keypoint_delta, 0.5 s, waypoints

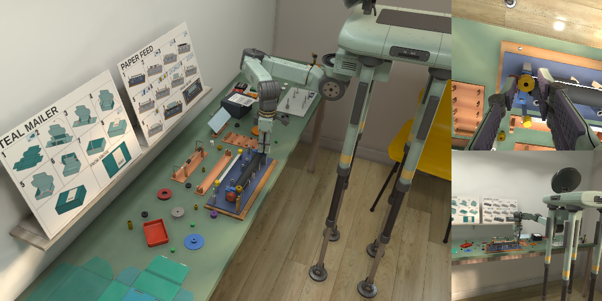R 151 937 1261, 0 100 0, -25 0 -97, 29. Base. Camera 1826, 0 61 80, 100 0 0

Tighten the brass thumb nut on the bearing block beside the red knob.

R500500500476500488524500513
